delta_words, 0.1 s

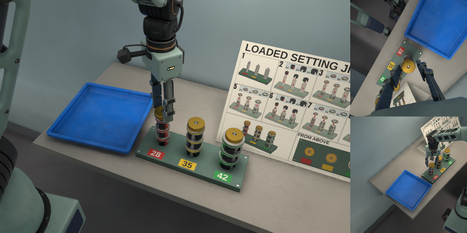R -21 496 542, 1 100 0, -47 1 89, 52. Base. Camera 653, 2 70 72, 100 -2 0

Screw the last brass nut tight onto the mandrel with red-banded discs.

R ccw 26 close 40
